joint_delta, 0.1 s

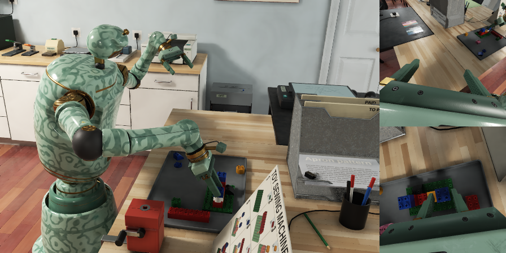R joints 116 62 -101 101 -128 75 24, 643 -356 71, 49 -2 -87, -3 -100 0, 42. L joints 7 65 63 130 -106 108 -45, 415 379 263, 68 -48 -56, -64 -76 -11, 110. Torso joints 166. Base. Camera 676 -1387 720, -11 91 -39, 99 13 2

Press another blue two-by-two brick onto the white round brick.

L500500499500500500500500 B500500500
